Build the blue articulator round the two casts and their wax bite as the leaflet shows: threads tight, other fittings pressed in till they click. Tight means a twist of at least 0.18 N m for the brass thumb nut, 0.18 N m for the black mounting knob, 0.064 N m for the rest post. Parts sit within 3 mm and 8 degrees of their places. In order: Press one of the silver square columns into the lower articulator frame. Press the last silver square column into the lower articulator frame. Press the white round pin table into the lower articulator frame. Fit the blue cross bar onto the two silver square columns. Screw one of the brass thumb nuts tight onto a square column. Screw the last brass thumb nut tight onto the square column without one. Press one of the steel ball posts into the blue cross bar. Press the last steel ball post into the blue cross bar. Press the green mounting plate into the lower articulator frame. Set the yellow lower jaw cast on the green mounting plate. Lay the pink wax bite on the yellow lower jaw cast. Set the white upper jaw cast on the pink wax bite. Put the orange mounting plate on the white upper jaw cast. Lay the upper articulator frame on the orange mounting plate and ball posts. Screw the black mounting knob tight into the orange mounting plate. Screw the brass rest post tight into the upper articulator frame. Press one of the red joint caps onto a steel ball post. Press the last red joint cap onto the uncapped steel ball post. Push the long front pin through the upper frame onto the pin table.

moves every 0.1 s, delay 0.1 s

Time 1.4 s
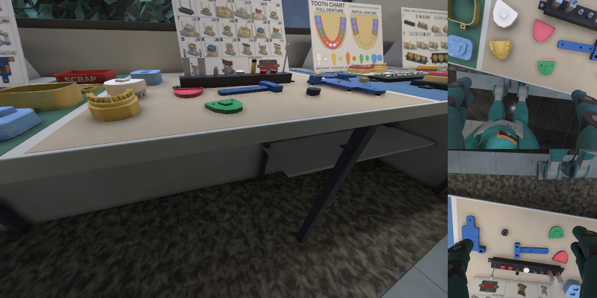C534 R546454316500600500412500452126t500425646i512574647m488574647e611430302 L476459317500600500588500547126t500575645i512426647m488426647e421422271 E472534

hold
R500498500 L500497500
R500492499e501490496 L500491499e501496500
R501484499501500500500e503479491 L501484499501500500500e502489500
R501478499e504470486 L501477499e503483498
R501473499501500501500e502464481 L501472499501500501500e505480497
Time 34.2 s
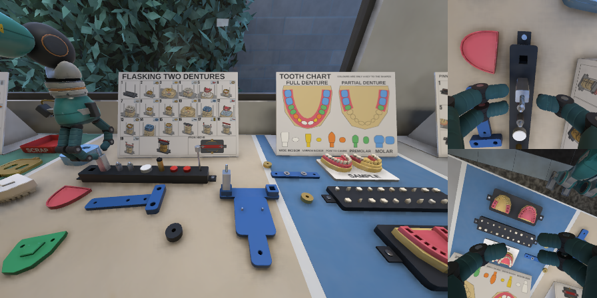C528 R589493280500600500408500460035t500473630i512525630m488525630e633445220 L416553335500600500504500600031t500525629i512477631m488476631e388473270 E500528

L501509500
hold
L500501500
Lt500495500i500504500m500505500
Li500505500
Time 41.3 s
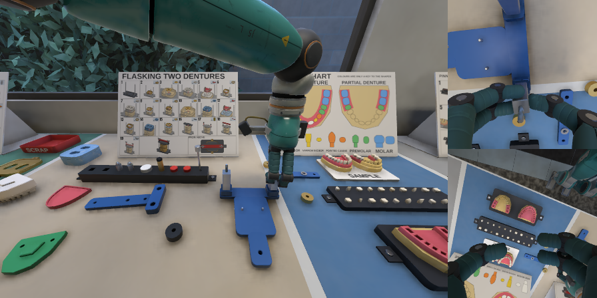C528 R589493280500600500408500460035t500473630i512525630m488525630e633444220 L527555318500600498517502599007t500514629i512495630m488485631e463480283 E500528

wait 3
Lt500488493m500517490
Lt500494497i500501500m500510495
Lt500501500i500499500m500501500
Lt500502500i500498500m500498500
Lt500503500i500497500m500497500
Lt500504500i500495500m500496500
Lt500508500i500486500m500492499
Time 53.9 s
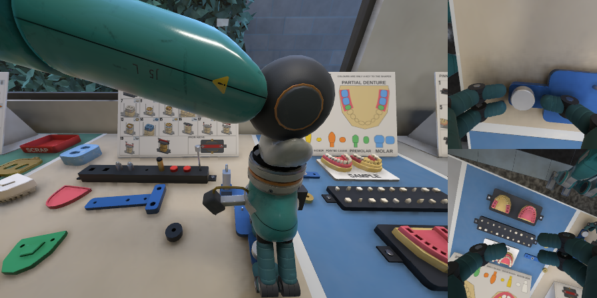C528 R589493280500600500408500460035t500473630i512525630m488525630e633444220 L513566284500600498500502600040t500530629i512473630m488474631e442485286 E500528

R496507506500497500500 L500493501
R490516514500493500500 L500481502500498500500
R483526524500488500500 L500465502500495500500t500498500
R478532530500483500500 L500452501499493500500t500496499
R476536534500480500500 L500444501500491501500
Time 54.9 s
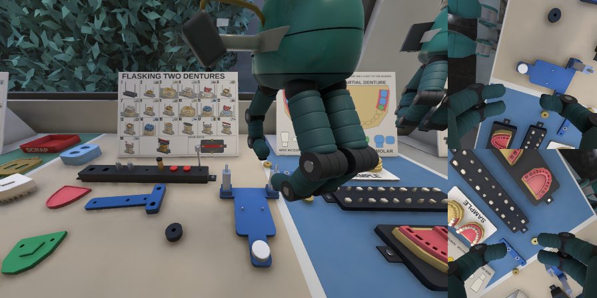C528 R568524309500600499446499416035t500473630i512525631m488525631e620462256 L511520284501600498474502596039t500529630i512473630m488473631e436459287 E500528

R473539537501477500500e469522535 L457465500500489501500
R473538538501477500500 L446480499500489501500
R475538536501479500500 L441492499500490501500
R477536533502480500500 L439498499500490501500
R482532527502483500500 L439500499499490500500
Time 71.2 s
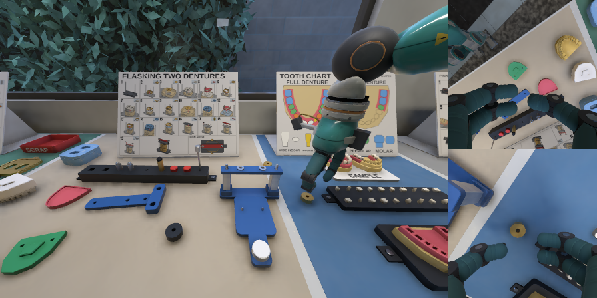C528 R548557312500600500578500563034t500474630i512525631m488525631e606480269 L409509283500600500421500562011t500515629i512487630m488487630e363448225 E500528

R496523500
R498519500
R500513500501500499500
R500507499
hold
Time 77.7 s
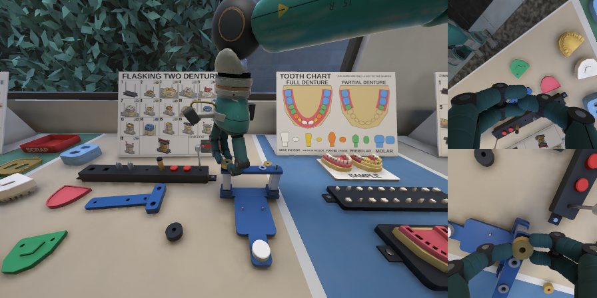C528 R500546316495600503480496598017t500481629i512516630m488515630e572477285 L416509285501600500424501565000t500504628i512497630m488497630e365449233 E500528

R500502499500559501500 L559495510500511496500t500494496i500505497m500505497
R500502499500559501500 L562495508501511495500t500495497e524505548
R500502499500559500500 L563496504501511495500t500496498i500504498m500503498e527503545
R499502499500559500500 L563497499501512495500t500497498i500503498e531503543
R499502499500559501500 L563498495501512495500
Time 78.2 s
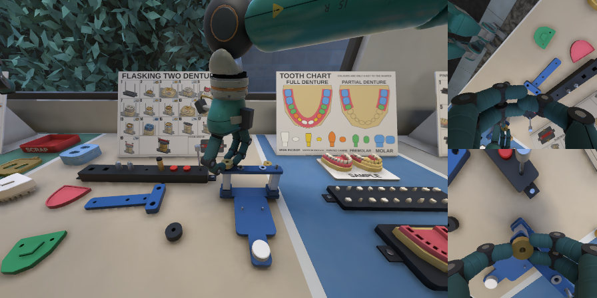C528 R500546316502600506584495553017t500481629i512516630m488515630e569479285 L452506288510600500441506581000t500503628i512497630m488497630e379452258 E500528

R500502499500559501500 L563499491502512495500
R499502500500559501500 L563500488502512495500t500496498
R499502500500559501500 L562499487502511495500m500504498
R499502500500560501500 L562500487502511495500
R500502500500559500500 L562501487502512495500m500503498
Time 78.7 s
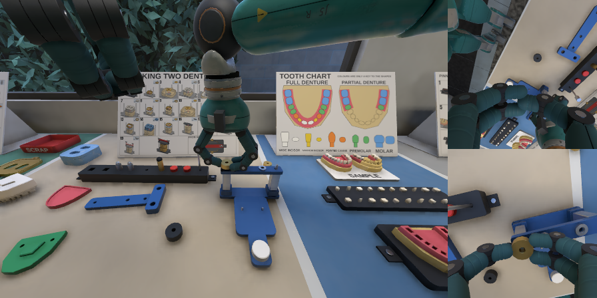C528 R500546316505600503591496459017t500481629i512516630m488515630e566481285 L484506283517599500459507591000t500503628i512497630m488497630e402454277 E500528

R500502500500559500500 L561506488502512495500t500497498
R500502500501559500500 L558515488502511495500e548508518
R500502501501560501500 L548530490503511494500
R500502501501559501500 L533546493504511494500
R500502501500560500500 L518558496503511494500t500496498
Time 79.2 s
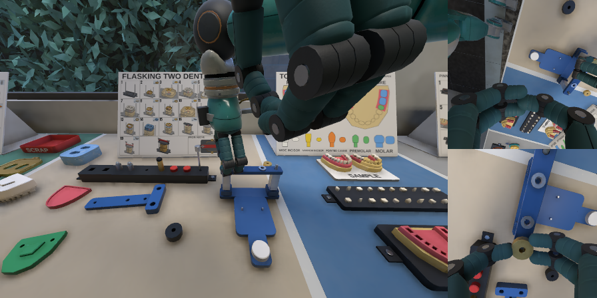C528 R500546315504600497505496400017t500481629i512516630m488515630e565484284 L514516276526597499480506598000t500503628i512497630m488497630e426462286 E500528

R500502501500559500500 L506562499503511495500
R500502501501559500500 L500560500504510495500
R501502500501560500500 L498555500504509495500t500497498
R501502500500559501500 L498545500503507497500e495527496
R501503500500559501500 L499535500e499519497
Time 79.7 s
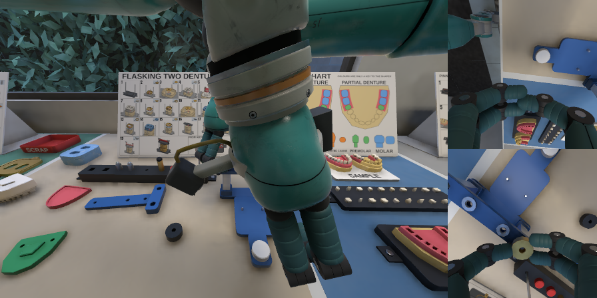C528 R500546315499600494414496449017t500481629i512516630m488515630e568488284 L517547276533594499499501600000t500503628i512497630m488497630e424483285 E500528

R501503500500544500500 L500521500500501499500e500512498
R501502500500521499500
L499501501
hold
hold
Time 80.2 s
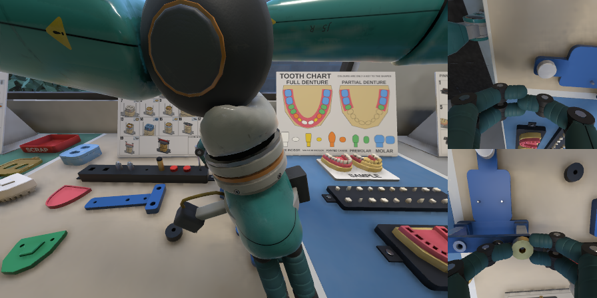C528 R500546316496600496400496497017t500481629i512516631m488515630e569489283 L517554276534594499501500600000t500503628i512497630m488497630e424485285 E500528

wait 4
R500500500500500500500
hold
hold
hold
Rt500508496i500492495m500492496
Rt500502499i500498499m500498499
Rt500499500i500501500m500501500
Rt500498500i500502500m500502500
Rt500496500i500504500m500504500
Rt500495500i500506500m500506500
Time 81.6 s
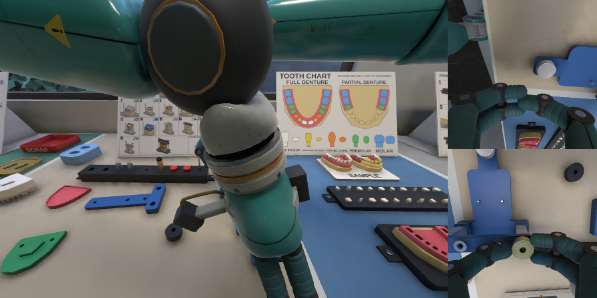C528 R500546316496600496400496497021t500479630i512517631m488517631e569489283 L517554276534594499501500600000t500503628i512497630m488497630e424485285 E500528

Rt500494500i500507500m500507500
Rt500497500i500505500
hold
hold
R500500500500493500500 L500501501
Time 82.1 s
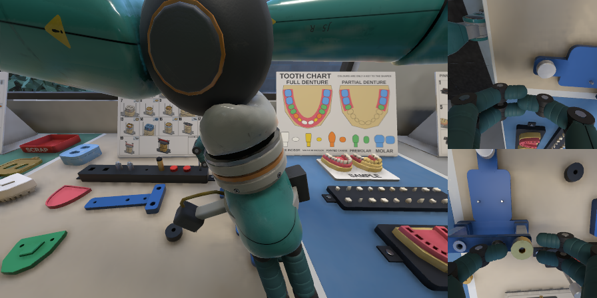C528 R500546316496600496400496497034t500474629i512525631m488524631e569489283 L517554276534594499501500600000t500503628i512497630m488497630e424485285 E500528

R501500500502472500500 L500504506
R501500500503453500500 L500507510
R501500500503445499500 L500508511501501500500
R500500500503444499500 L500508510
R500500500502443499500 L500508511
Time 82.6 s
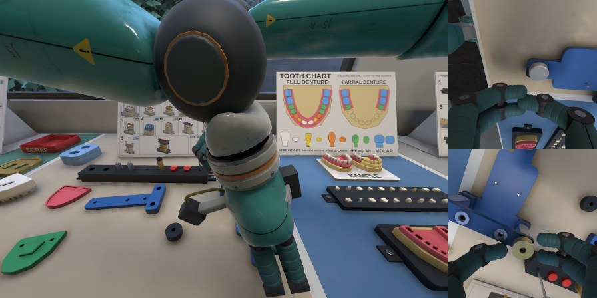C528 R500546316499600498425498434034t500474629i512525631m488525631e569486284 L517557280534594500502500600000t500503628i512497630m488497630e424487284 E500528

R500500500502444499500 L501508511
R500500500501443499500 L501508511
R500501500500443499500 L500507509
R499500500500444500500 L500505505
R499500500500443500500 L500505502
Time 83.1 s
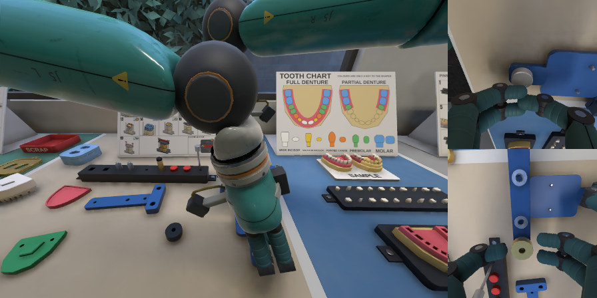C528 R500546316500600500521500402034t500474629i512525631m488525631e568483284 L517561285534594499502500600000t500503628i512497630m488497630e425489284 E500528

R500500500500443499500 L500505500
R500500500500443499500 L500504500
R500500499500443500500 L500504500
R500500499499443500500 L500504500t500496497i500504498m500504497
R500500500499443499500 L500504500t500495497m500505497
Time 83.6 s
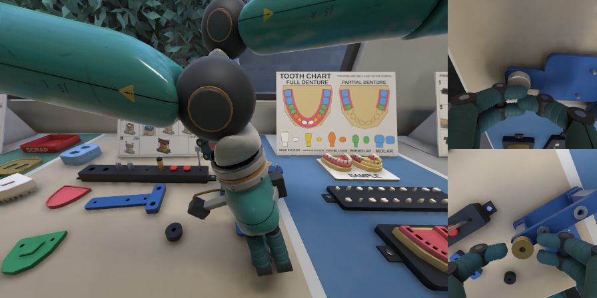C528 R500546315500600500596500471034t500474629i512525631m488525631e568480285 L517562285534594500502500600000t500503628i512497629m488497630e425490284 E500528

R500500500500443500500 Lt500494496i500505498m500506497
R500500500500444500500 Lt500493496m500506496
R501500500500443500500 Lt500494496
R500500500500443500500 Lt500495497m500505497
R500500501500444499500 Lt500495497
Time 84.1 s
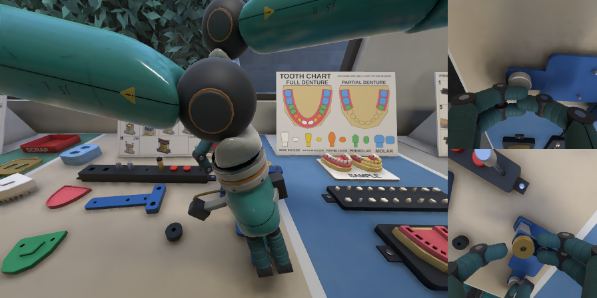C528 R500546315500600500572500570034t500474629i512525631m488525631e568479285 L517563285534594500502500600000t500502627i512498628m488498629e425490284 E500528

R501500501500443499500
R501500500500443500500
R501500500499443500500
R500500501500444499500t500507500i500495500m500495500
R500501501500443499500
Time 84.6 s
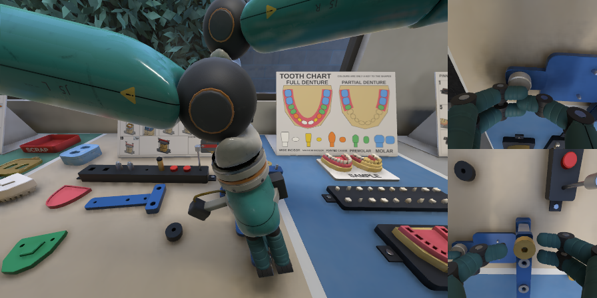C528 R500546315500600500465500594031t500475630i512524631m488524631e568477285 L517563285534594500502500600000t500502627i512498628m488498630e425490284 E500528

R500502500500450500500i500495500m500495500
R501501501500471500500i500495500m500495500
R501500501t500501500i500495500m500495500
Rt500502500i500495500m500495500
Rt500497500i500495500m500501500
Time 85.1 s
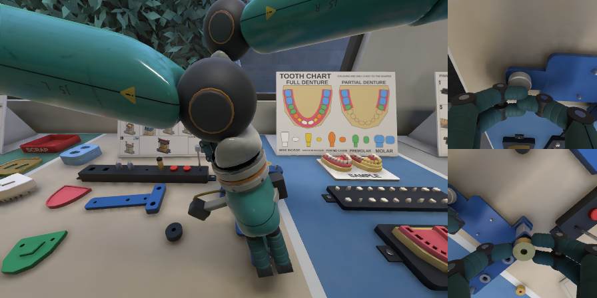C528 R500547315500600501426500567020t500480630i512517631m488517631e568477285 L517563285534594500502500600000t500502627i512498628m488498630e425490284 E500528

Rt500502498i500497498m500497498
Rt500508495i500495496m500493496
Rt500512493i500493495m500491495
Rt500509495i500495497m500494497
Ri500494498m500493498
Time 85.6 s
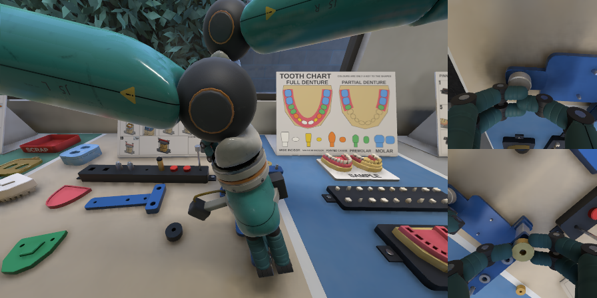C528 R500547315500600501426500568016t500482628i512515630m488516630e568477285 L517563285534594500502500600000t500502627i512498628m488498630e425490284 E500528

R500500500500502500500t500508497
R500499500499521500500m500492497
R500499500499543500500i500493497
R500500501500554500500
R500500501500556500500t500509495
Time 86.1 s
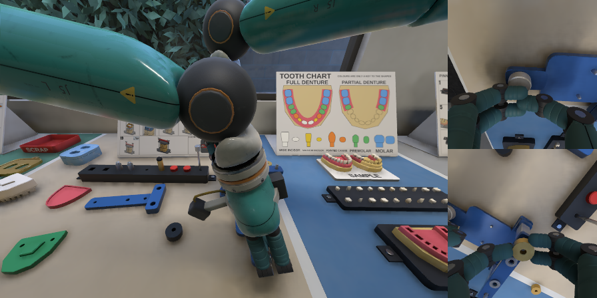C528 R500547315500600500460501592016t500482629i512515630m488516630e568477285 L517563285534594500502500600000t500502627i512498628m488498630e425490284 E500528

R500500501500557500500t500511495i500492496m500491496
R500500501500557500500t500512493i500491495m500490495
R500500501501557500500m500489495
R501500501501557500500i500490495
R501500500500557500500
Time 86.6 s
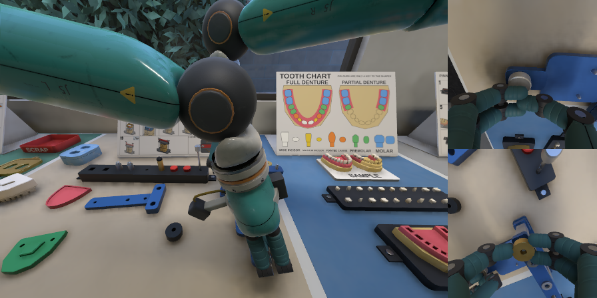C528 R500547316501600500561500579016t500482629i512514630m488516630e568479285 L517563285534594500502500600000t500502627i512498628m488498630e425490284 E500528

R501499500500556500500
R500500500500556500500
R500500501500557501500
R501500500500557500500
R501500500500557500500e502507499
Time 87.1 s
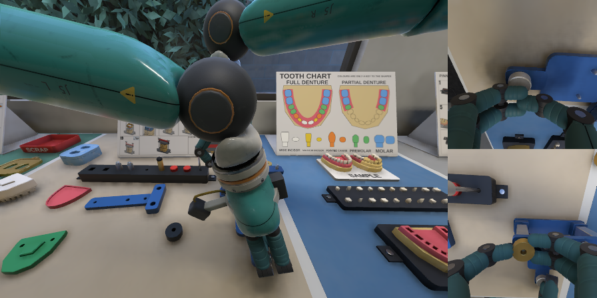C528 R500547316500600499599500486015t500482629i512514630m488516630e568480285 L517563285534594500502500600000t500502627i512498628m488498630e425490284 E500528

R500500500500557500500
R501500500500557500500
R500500500500557500500
R500500500500557500500
R500500500500556500500
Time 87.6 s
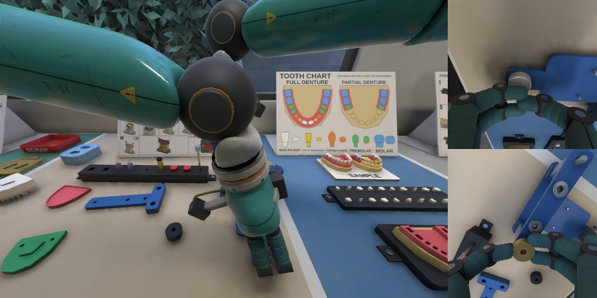C528 R500547316499600499526499403015t500482628i512514630m488516630e569483284 L517563285534594500502500600000t500502627i512498628m488498630e425490284 E500528

R500500499500556500500
R500500499500557500500
R500500500500557500500t500511495m500488494
R500500500500557500500
R500500500500556500500
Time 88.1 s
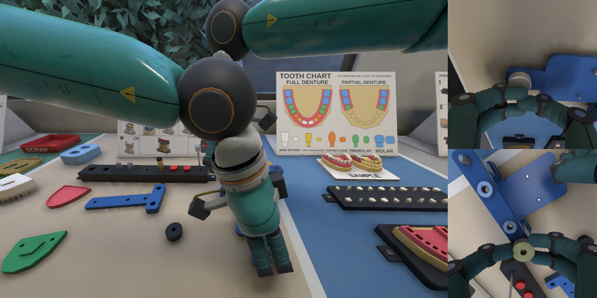C528 R500547315499600500437499423015t500482629i512514630m488516630e569486284 L517563285534594500502500600000t500502627i512498628m488498630e425490284 E500528

R500501500500557500500
R500501500500555500500
R500500500500536500500
R500500500
R500500500500502500500
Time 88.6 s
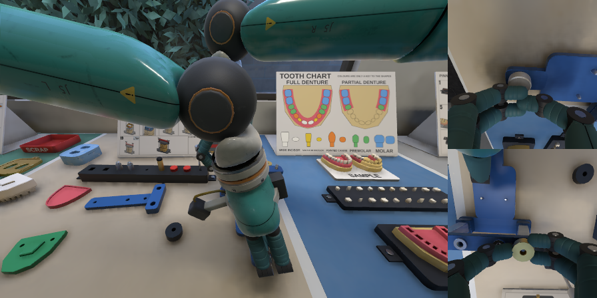C528 R500547315500600500400500496015t500482629i512514630m488515630e569488283 L517563285534594500502500600000t500502627i512498628m488498630e425490284 E500528

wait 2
Rt500508496i500494497m500492496
Rt500502499i500498499m500498499
Rt500499500i500501500m500501500
Rt500498500i500502500m500502500
Rt500497500i500503500m500503500
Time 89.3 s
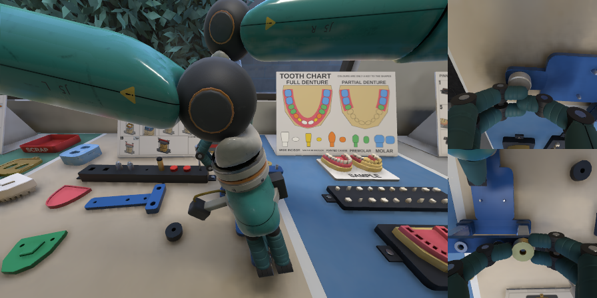C528 R500547315500600500400500496019t500480630i512516631m488517630e569488283 L517563285534594500502500600000t500502627i512498628m488498630e425490284 E500528

Rt500495501i500507500m500505500
Rt500493500i500510500m500508500
Rt500495500i500507500m500506500
Ri500503500m500503500
Rt500501500
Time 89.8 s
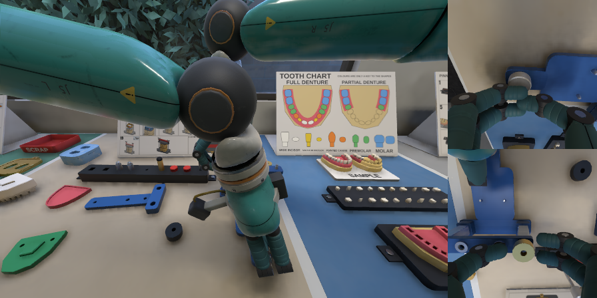C528 R500547315500600500400500496034t500473630i512525631m488525631e569488283 L517563285534594500502500600000t500502627i512498628m488498630e425490284 E500528

R500500501500493500500t500501500
R500498501500472500500
R500497501500452499500
R500498500499444499500
R500500501499443500500
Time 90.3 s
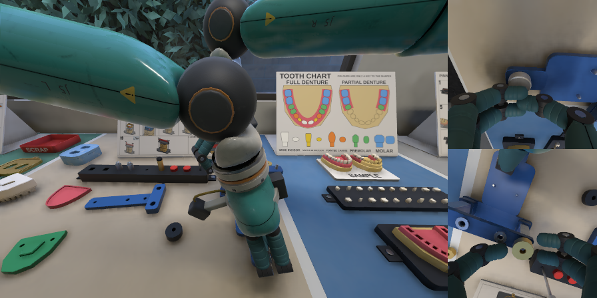C528 R500546315500600500420500441033t500474630i512525631m488525631e569485284 L517563285534594500502500600000t500502627i512498628m488498630e425490284 E500528

R500500501500443500500
R500500501500443500500
R500500501500443500500
R500500501500443500500
R500500500500443499500
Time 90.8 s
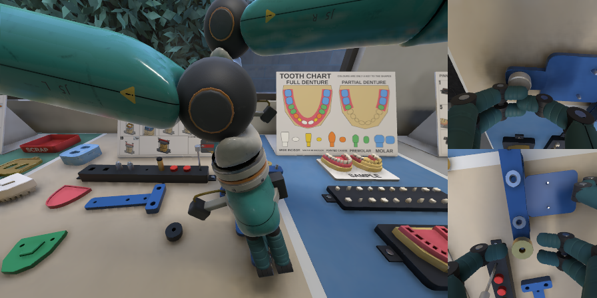C528 R500546316500600500524500403033t500474630i512525631m488525631e569483285 L517563285534594500502500600000t500502627i512498628m488498630e425490284 E500528

R500500500500443499500
R500501500500443500500
R500500500499443500500
R499500500499443500500
R499500500500443500500
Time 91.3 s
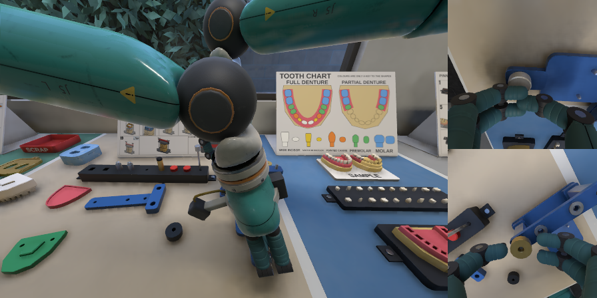C528 R500546315500600499593500464033t500474630i512525631m488525631e568480285 L517563285534594500502500600000t500502627i512498628m488498630e425490284 E500528

R500501500500443500500
R501500500500443500500
R501500500500442500500
R500500500500442500500
R500500500500443500500
